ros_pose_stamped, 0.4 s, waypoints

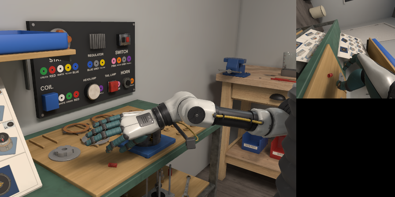R 514 -279 72, 61 -38 -70, 73 62 31, 70, tips 22 19 126, 21 69 125, 4 139 114, -16 134 108, -35 118 91. Base. Camera 506 402 405, -11 -95 -27, -99 12 1
pose: {position: {x: 0.5140, y: -0.2793, z: 0.0723}, orientation: {x: 0.438, y: 0.810, z: -0.022, w: 0.389}}
gripper: {position: 0.0703}
thumb: {thumb_x: 0.0215, thumb_y: 0.0186, thumb_z: 0.1261}
index: {index_x: 0.0206, index_y: 0.0688, index_z: 0.1253}
middle: {middle_x: 0.0037, middle_y: 0.1388, middle_z: 0.1142}
ring: {ring_x: -0.0160, ring_y: 0.1335, ring_z: 0.1082}
little: {little_x: -0.0345, little_y: 0.1183, little_z: 0.0912}
base: {forward: 0.0000, left: 0.0000, turn_left: 0.000}

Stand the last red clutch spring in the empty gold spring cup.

pose: {position: {x: 0.5114, y: -0.2780, z: 0.0645}, orientation: {x: 0.245, y: 0.824, z: -0.022, w: 0.510}}
gripper: {position: 0.0699}
thumb: {thumb_x: 0.0214, thumb_y: 0.0188, thumb_z: 0.1261}
index: {index_x: 0.0206, index_y: 0.0689, index_z: 0.1253}
middle: {middle_x: 0.0037, middle_y: 0.1390, middle_z: 0.1141}
ring: {ring_x: -0.0160, ring_y: 0.1336, ring_z: 0.1081}
little: {little_x: -0.0344, little_y: 0.1183, little_z: 0.0912}
base: {forward: 0.0000, left: 0.0003, turn_left: 0.000}
